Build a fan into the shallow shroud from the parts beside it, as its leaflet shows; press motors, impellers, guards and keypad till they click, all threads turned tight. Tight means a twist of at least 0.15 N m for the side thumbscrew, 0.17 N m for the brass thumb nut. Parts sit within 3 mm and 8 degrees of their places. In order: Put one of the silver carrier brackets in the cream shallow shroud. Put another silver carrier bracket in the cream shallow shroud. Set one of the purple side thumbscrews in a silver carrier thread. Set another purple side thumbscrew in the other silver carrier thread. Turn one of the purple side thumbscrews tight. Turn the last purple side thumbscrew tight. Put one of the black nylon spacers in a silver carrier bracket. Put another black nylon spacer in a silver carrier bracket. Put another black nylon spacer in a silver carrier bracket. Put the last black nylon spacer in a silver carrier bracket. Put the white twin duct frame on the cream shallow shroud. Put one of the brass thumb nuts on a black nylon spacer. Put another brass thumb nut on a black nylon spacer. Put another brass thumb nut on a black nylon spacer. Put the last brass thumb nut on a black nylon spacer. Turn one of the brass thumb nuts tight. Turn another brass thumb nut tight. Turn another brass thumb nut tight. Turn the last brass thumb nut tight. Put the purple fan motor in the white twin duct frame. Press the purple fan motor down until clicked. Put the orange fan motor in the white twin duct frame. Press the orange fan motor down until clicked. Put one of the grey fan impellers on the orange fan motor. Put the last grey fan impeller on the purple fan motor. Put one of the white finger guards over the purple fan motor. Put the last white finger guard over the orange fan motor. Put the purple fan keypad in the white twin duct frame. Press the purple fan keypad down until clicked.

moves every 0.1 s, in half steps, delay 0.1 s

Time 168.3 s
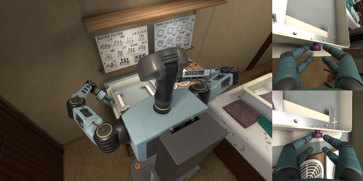C546 R536700451443573538469438572024t519480631i519520631m481519631r481481631e627630393 L440700408570566473531438428028t519519631i519476631m481481631r481519631e413637350

R499498496490500497500t500504499i500492498m500493498r500508498 L502500494510500507500t500496499i500508498m500507498r500494498
R497494495474500488500t500510496i500485494m500485494r500515494 L504498495527500515500t500492497i500516495m500514494r500487494
R497492497452500479500t500513495i500479491m500481491r500520491 L505496497548500521500t500489495i500522492m500518491r500482491e439450433
R496490499432500471500m500486493r500514493e452502569 L506492495568500529500i500520493m500514494r500486494
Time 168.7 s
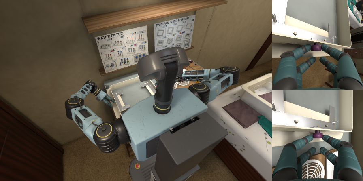C546 R536700451445577533467444576020t519482630i519518630m481510628r481491628e627630393 L441701408567571478534444424020t518515629i519479630m481491628r481510628e412636349

R496490501413500465500t500514495i500480492m500491496r500509496 L506490495585500537500t500490496i500522492m500510496r500490496
R495490503402498459500i500481493 L508488494598500541500t500491498
R495492503396498458500 L504490495604500542500
R494496505398498458500 L495496496602502542500
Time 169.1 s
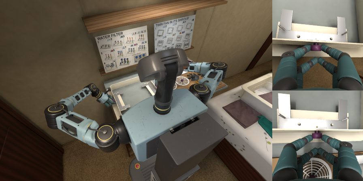C546 R537700451464593490460495592019t518481630i519516630m481506626r481495627e617631406 L441701408549586517541495409017t519513629i519480631m481495627r481506627e400626332

R497498503409500462500 L490498497591502536500t500491496
R499502502428500468500 L490500497575504529500i500519492m500508496r500492496e484520428
R502502501449500476500 L497500495555502519500t500491497i500517493m500507497r500493497
R504502499469500486500 L506500494534502511500t500491497i500518493
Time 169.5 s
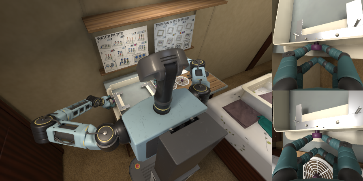C546 R537700451483581444464548580019t519482630i519517630m481506626r481495627e592635420 L439701410531575558535547419017t519514629i519481631m481495627r481506627e395625315

R504500499483500493500 L508498494517500505500t500490496i500519492m500508496r500491496
hold
R504500499499500498500 Lt500494498i500512495m500502499r500498499
Lt500498500i500507498m500497501r500503501
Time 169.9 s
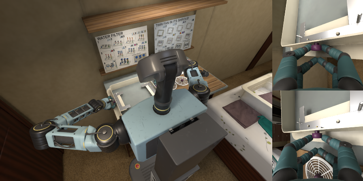C546 R537700451487576436466557575018t518482630i519516630m481506626r481495627e583638422 L440701409529570566533557425017t519514629i519481631m481494627r481506627e395629310

hold
Lm500499501r500501501
Lt500495498
hold
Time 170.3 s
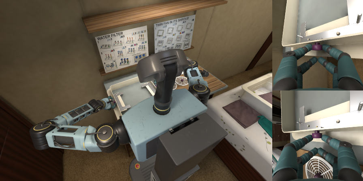C546 R537700451487576436467557575018t518482630i519516630m481506626r481495627e583638422 L440701409528570566533557425020t519517631i519481631m481492628r481509628e395629311

R501500496t500511496i500486495m500494497r500506497e494494500 Lt500496499i500504499
R497498495504500501500t500504499i500495499m500498499r500502499 L499490498494500498500t500498500i500501500
R496498493510500503500t500499500i500501500m500501500r500499500 L497486497485500493500t500501500i500499500m500499500r500501500e500486508
R494496492520500508500t500497500i500503500m500503500r500497500 L499486498461498484500t500502500i500497500m500496500r500504500e502492526
R497494491533500514500t500496500i500504500m500504500r500496500 L504490499439498473500t500503499i500494500m500494500r500506500e507498552
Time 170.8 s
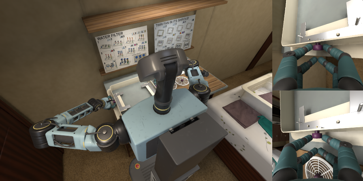C546 R537700451486578439466554577022t518480631i519518630m481508627r481493627e584636422 L439700409530573562534553422023t519520632i519481631m481492628r481509628e395628311

R497492491550500522500 L508496500417500464500t500503499i500497500m500489501r500510501e515504580
R500490492576500532500t500500499 L507502498403502455500t500504500m500489502r500510502e529510611
R501492490598500543500t500501500 L504502495403502455500t500496500i500505500m500497502r500502502
R504494489612500549500m500506502r500492502 L502502494427500465500t500496500m500501502r500499502
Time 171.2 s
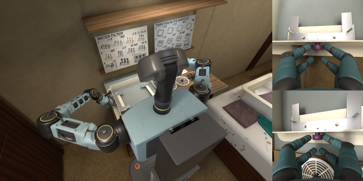C546 R536700450475591466461522589027t518478630i519521630m481511627r481490627e599632418 L439701409546586524541504409031t519524631i519477631m481482630r481518630e397628322

R504496489610500551500t500499500i500501500m500509503r500490503 L502500494458500479500t500495500i500505500
R505498491595500544500t500499500m500509503r500490503 Lt500499500i500502499m500499500r500501500
R504500495571498534500t500504501i500497501m500501503r500499503 L501500496504500501500t500496499i500509497m500505498r500495498
R501502496545498522500t500503501m500499502r500501502 L501500496520500510500t500492497i500517494m500513495r500487495
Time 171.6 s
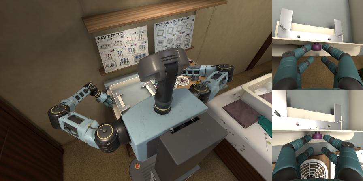C546 R536700451451584522464457583028t518478630i519522630m481519630r481481630e623631399 L440701408557582503539475411025t519519631i519478632m481483631r481517631e401631334

R501502498524498511500t500504500i500496501r500503501 L503498497538500518500t500488495i500523491m500519492r500481492
R501500496507500504500t500501500i500499500r500501500 L504496495558500528500
R501498496494500498500t500506498i500492497m500493497r500508497 L504494493574500533500t500488496i500523491m500510496r500490496
R499496498478502489500t500511496i500484494m500485494r500515494 L498494493583500536500m500509496
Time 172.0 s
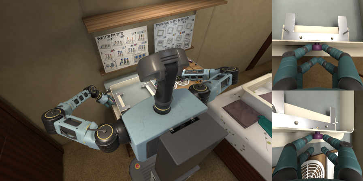C546 R536700451444577532467444576023t518481631i519520631m481517631r481483631e627631394 L440701408547586522541501409019t519515629i519481631m481494627r481506627e398629327

R498494499460500481500t500514494i500479490m500481491r500519491 L495494494582502534500
R497492501439500473500i500480491m500486494r500514493 L494496498571502528500e489506434
R497492503422500468500t500514495i500479492m500490496r500510496 L498498499555502519500
R497492503409500462500i500481493e399496599 L502500499534502511500t499490496i500521491m500508496r500493496
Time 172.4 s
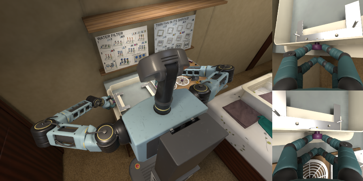C546 R536700450454588512462468587018t518482631i519516630m481506627r481494627e623631399 L439701409531576557536547419019t519516630i519481632m481494627r481506627e395629313

R499494504404500460500 L505502497519500506500t499490497i500520492m500507497r500494497
R498496506405500460500 Lt499491497i500519492m500506497r500495497
R500498506413500463500i500483493m500491495r500509495 L503502499504500501500
R501500504430500470500t501514495i500485494m500493496r500508496 L503500499m500505498r500495498
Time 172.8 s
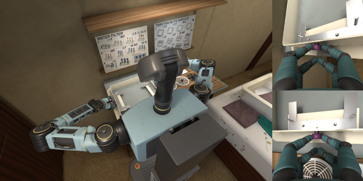C546 R536700450475590463461526588018t518481631i519516630m481506627r481494628e604632415 L439701409528570566533557425019t519515630i519481632m481494627r481506627e395631309

R501500503448500478500i500486495m500494497r500506497 Lt500492498
R502500501467500486500t501513495i500487495
R502500499481500492500i500488496m500495498r500505498
Lt499493498i500518493m500504498r500496498
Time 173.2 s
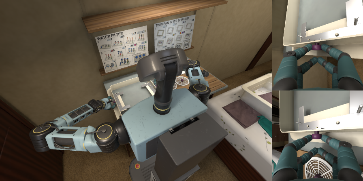C546 R537700450486577437466556576019t518481631i519516630m481506627r481494628e583637422 L440701409529570566533557425019t519515630i519481632m481494627r481506627e395631309

Lt499494498i500516494m500503499r500498499
Lt499495498i501515494m500502499r500499499
Lt500495499i501514495m500501500r500499500
hold
R502498499 Lt500494498i501516494m500502499r500497499
Lt500495498i501515494m500502499r500498499
Ri500489497m500496498r500504498 Lt499496499i501513495m500500499r500500499
R504498499 Li501513495
Lt499495498i501515494m500502499r500498499
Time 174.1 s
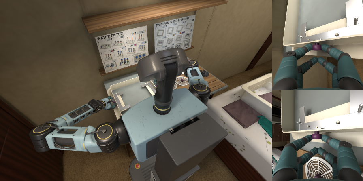C546 R537700450487576437467557575019t519481631i519516630m481507628r481494628e583637422 L440701409529570566533557425019t519516630i519481632m481493628r481507628e395631309

Rt500512496 Lt500492498i501518493m500506498r500494498
Lt500490496i501521491m500508496r500492496
Li501522490m500509496r500491496
Lt500491497i501521491m500507497r500493497
Rt500511496i500490497m500498499r500502499 Lt500493498i501517493m500505498r500495498
Rt500510496 L498500499496500499500t500497499i500507498m500502499r500498499
Ri501491497 L498496501489502496500t500501500i500499500m500499500r500501500
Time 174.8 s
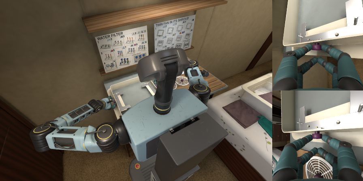C546 R537700451487576437467557575019t518481631i519517630m481507628r481494628e583637422 L440701409529570566533557425019t519515630i519481631m481494627r481506627e395631309

L497494503468502488500t500503500i500497500m500497500r500503500e502478534
Ri501489497m500497499 L499492502444500479500t500504500i500496500m500496500r500504500
Rt500511496i501488496m500496498r500504498 L504494501424500468500t499506501i500495500m500490502r500510502
Rt500512496i501487496m500495498r500505498 L504498499413500463500t499504501i500502500m500491503r500509503
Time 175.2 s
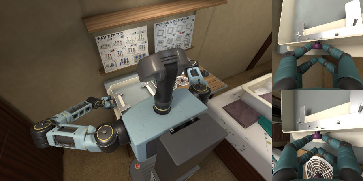C546 R537700451487576437467557575019t518482631i519517630m481507628r481494628e583637422 L439701409533577555536543417025t519519630i519478632m481491628r481509627e395628313

L504500499425502464500t499497501i500506499m500495503r500505503
L502500499449502476500t500496500
Lt500495500i500506500
Ri501489497m500496498r500504498 L503498497498500499500t500499499i500505498m500502499r500498499
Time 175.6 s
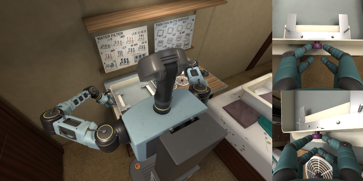C546 R537700451487576437467557575019t518481631i519517630m481507628r481494628e583637422 L440701409550585517539495408023t518519631i519480631m481484631r481516631e399629328

Rt500511496i501490497m500497499r500503498 L507496496524500511500t500494497i500512496m500510496r500490496
Rm500498499r500502499 L512492493556500523500t500489496i500520492m500517493r500483493
Rt501510496i501491497 L512492493576500532500t500488495i500521491m500517492r500483492
Rr500502499 L509494492586500535500t500488496i500522491m500512495r500488495
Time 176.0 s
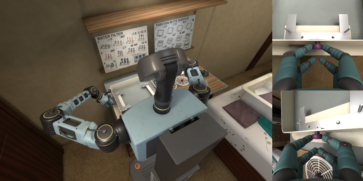C546 R537700451487576436467557575019t518482631i519517630m481507628r481494628e583637422 L440701409545585526540506408020t518517630i519481631m481492628r481508628e397628324

Rt501511496i500490497r500503499 L504498495577502530500
Rt500512496i500487496m500495498r500505498 L498500499557502520500
Rt500513495i501485495m500494497r500507497 L496502501534502511500i500523490
Rr500506497 L493504502
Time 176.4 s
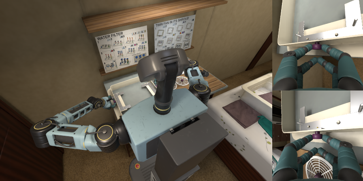C546 R537700451487576437467557575019t518482631i519517630m481507628r481494628e583637422 L440700409530573561534551421018t519515629i519481631m481494627r481506627e395629311

Rt500511496i501486496m500495498r500505498 L495504503
Ri501487496m500496498r500504498
Ri501488496r500503498
Rm500497498
Rt500509497i500490498m500497499r500503499 Lt500491498i500519492m500508496r500492496
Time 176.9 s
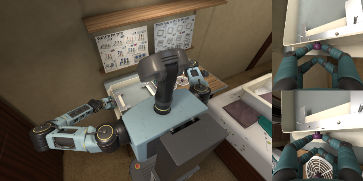C546 R537700451487576437467557575019t518482631i519518630m481507627r481494628e583637422 L440700409530570565533557425018t519516629i519482631m481494627r481506627e395630309

R499496496506500502500t500504499i500496499m500499500r500501500 L498502501498500499500t500496499i500508497m500504498r500497498
R498494493515500505500t500499500i500501500m500501500r500499500 L502500501492498498500t500501500i500499500m500499500r500501500
R499492491541502517500t500497500i500503500m500503500r500498500 L504498501477498493500t500503500i500497500m500497500r500503500
R497490489572502531500t500495500i500504500m500505500r500496500 L508492502460498486500t500505500i500496500m500495500r500504500
R502490488600500543500t500495500i500505500m500510502r500489502 L508492502436498476500
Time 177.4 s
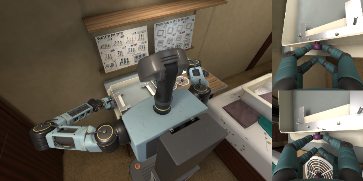C546 R537700450484581443465549580023t518481631i519520631m481508628r481492628e589635421 L440701409531572562534553422022t519518630i519480631m481493628r481508627e395629311

R507494492616500550500t500498500i500503500m500511502r500488502 L508492500411500464500
R506496494607500548500t501508500i500490501m500501503r500499503 L506494500389500453500t500500501m500492502r500508502
R503500497577500536500t501511500i500489500m500499502r500501502 L504496501379500446500t500500501m500491503r500510503
R502502499542498521500t500505500i500493500m500498501 L501498502385500446500t499501501m500491503r500510503
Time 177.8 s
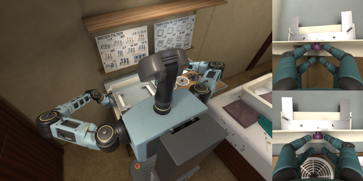C546 R537700450461592498461486591027t518479631i519522631m481517630r481483630e617631406 L440701409544586526540507409028t519521630i519477631m481488628r481512628e398627325

R502502501514498509500i500496499 L498504501403500454500m500494502
R500502500t500512495i500481492m500485494r500515493 L496506499430500468500t500491501i500511500m500502501r500498501
R501500498502500501500t500523489i500467482m500471484r500529483 L497506495455500482500
R501500498t500530484i500459473m500465476r500535475 Lt500495500i500506499m500504500
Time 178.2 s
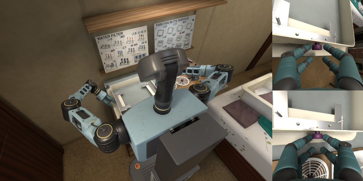C546 R537700451453587513462467587020t518482632i519518632m481512630r481488630e622631400 L441700408568570478533445424026t518520631i519478631m481480631r481520631e411636348

R501498498500502500500m500472480r500527480 L500502494494500498500t500501499i500500499m500505500r500496500
R501498498493500496500t500528485 L499502496499500502500r500496500
R500496500485500493500 L499502496497500501500t500498499i500503499m500502500r500498500
R500496500474500488500 Lt500487496i500519493m500513494r500486494
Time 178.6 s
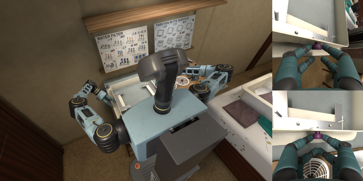C546 R537701451454588513463468587018t519484631i519518631m481505627r481496627e622631400 L441701408570566472531437429023t519518631i519479632m481486631r481515631e415639352

R499496502461500484500e456496547 L501500496500500500500t500477490i500534483m500527484r500473484
R497496501450500478500 L501500496508500502500t500471484i500542473m500534476r500466476
R497496501443500476500 L501498496515500507500m500527481r500473481e477480480
R497496501439500475500 L501498498526500512500t500473485
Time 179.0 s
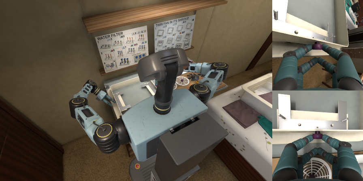C546 R537700451461592495460488591017t518483631i519517631m481505627r481495627e616631406 L441701408570566472531437429018t519515630i519481631m481495627r481505627e415639352

R497496501437500474500 L501498498539500516500
R498498501437500474500 L499496498549500519500
R498498499441500474500 L499496496556500523500
R498498499448500478500 L499496496559500525500e450464418
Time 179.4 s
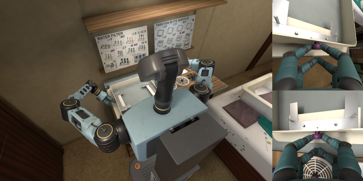C546 R537700451475589462461527588017t518483631i519516631m481505627r481495627e601632416 L441701408564576485535454418017t519514630i519481631m481495627r481505627e407633344

R499498498458500481500i500462476e405514529 L501496496561500525500t499475487
R499498498471500487500 L501496496563500526500
R501498498482500490500 L501494496563500526500
R501498498491500495500 L504494495563500526500
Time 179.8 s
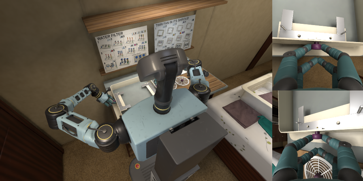C546 R537700451485578439466554577017t518483631i519516631m481505627r481495627e586635422 L440701409551585513540490409017t519513629i519480632m481495627r481505627e400627330

L504494495564502524500
L504494495562502523500
L504494495558502522500
L501496496550502520500
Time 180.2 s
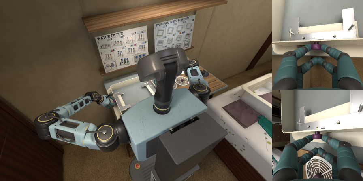C546 R537700451487576437467557575017t518483631i519516631m481505627r481495627e583636423 L440701409538582543539528412017t519513629i519480632m481495627r481505627e396626318

L499498498541502517500
L498500499530502511500i500543472
L499500498520502508500
hold
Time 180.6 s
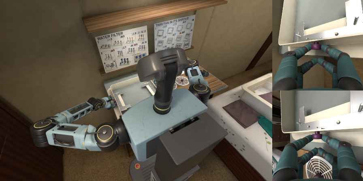C546 R537700451486576437467557575017t518483631i519516631m481505627r481495627e583636423 L440701409530572562534553422017t519514629i519480632m481495627r481505627e395628312

L499498496506500502500
hold
hold
hold
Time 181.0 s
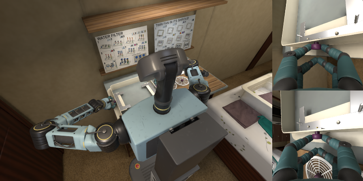C546 R537700451487576437467557576017t518483631i519516631m481505627r481495627e583636423 L440701409529570565533557424017t519514629i519480632m481495627r481505627e395629311

hold
L501496498
hold
Lt499476488i501544471
hold
R501498496498500499500t500517493i500477490m500484491r500516491 L501496498504500501500t500486495i500527488m500516491r500484491
R501498496496500499500t500502499i500498499m500498499r500502499 L501496498506500502500t500499499i500503499m500502499r500498499
Rt500498500i500502500m500502500r500498500 Lt500502500i500498500m500498500r500502500
R501498496498500499500t500496500i500504500m500504500r500496500 L501498496502500501500t500503500i500496500m500496500r500504500
R501498496502500501500t500494500i500506500m500509501r500490501 Lt500505500i500495499m500491501r500509501
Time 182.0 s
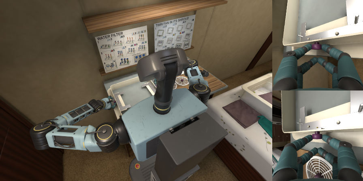C546 R537700451487576436468558575021t518481631i519518631m481507628r481494627e582636423 L440701410528569566533558425022t519517630i519479632m481494627r481507627e395630310

Ri500506500m500511502r500488503 L501500496498500499500t500507500m500488502r500511502
Rt501499500i500503500m500511503r500489503 L501500498t500504501i500500499m500489503r500511503
Rm500508502r500492502 Lm500492503r500508503
Ri500499500m500505501r500495501 Li500502500m500495502r500506502
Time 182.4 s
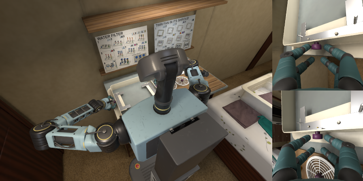C546 R537700450487576436467557575032t518476631i519524631m481517629r481483630e583636423 L440701409529569566533558425032t519523630i519475631m481483629r481517629e395630310

Rm500503501r500496501 Lm500496501
Lt499501500
hold
Rm500501500
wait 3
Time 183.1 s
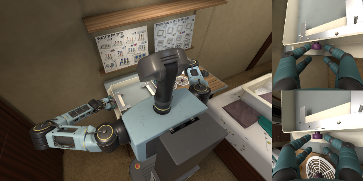C546 R537700450487576436467557575030t519477631i519523631m481523631r481477631e583636423 L440701409529570566533557425031t518523631i519477631m481477631r481522631e395630310

R501500498
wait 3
R499498496504500501500 L500496500496502499500
R499496496511500505500 L499494502489502496500
R499494496530502511500 L501494502470500489500
R500494494549502519500 L504494501451500481500e508482549
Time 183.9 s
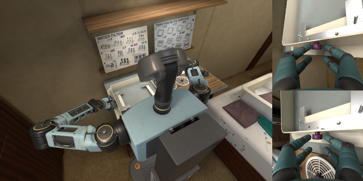C546 R537700450486577438467555576030t519477631i519523631m481523631r481477631e584635422 L440701410530571564533556424031t518523631i519477631m481477631r481522631e395628311

R502496494563500526500 L504496499437500474500
R504496495566500529500t500506500i500495500m500494500r500506500 L505498497434500471500t500494500i500506500m500505500r500495500
R503496497551500524500t500504499i500497499m500496499r500504499 L505500497449500476500t500496500i500504499m500503500r500497500
R501498496533500516500t500512496i500483494m500483494r500517494 L502500499467500484500t500489496i500518493m500517494r500483494
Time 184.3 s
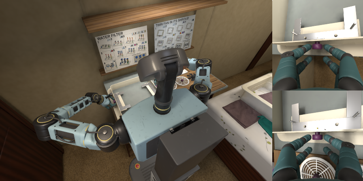C546 R537700450475590465462524589028t519478631i519522631m481522631r481478631e602631416 L440701409539583540538525411028t518522631i519478631m481478631r481522631e396626320

R501500498512500508500t500501500i500496500m500496500r500505500 L501502498488500492500t500495500i500501500m500505500r500496500
R501500498502500501500t500499500i500503501m500498501 L499500497498500499500t500502501r500498501
R501498498500500500500m500501503r500499503 L499500497500500500500i500498501m500499503r500501503
Rt500502500i500498500m500500501r500500501 Lt500498499i500503499m500500501r500500501
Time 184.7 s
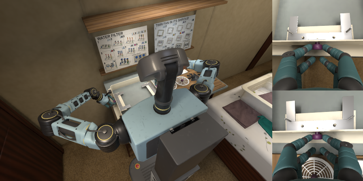C546 R537700451469592477461509592022t519481631i519519631m481514630r481487630e609631412 L440701409545584529539510409022t518518631i519480631m481486630r481514630e397627324

Rt500513496i500480493m500484493r500517493 Lt500486495i500520492m500517492r500483492
R501500498498500499500t500522490i500466483m500470482r500530482 L501500498502500501500t500476489i500534482m500530481r500470481
R501498498500500500500t500526486i500461476m500467476r500533476 L501498496t500473486i500539476m500533476r500467476
R501498498498500499500m500473480r500527480 Lm500527481r500473481
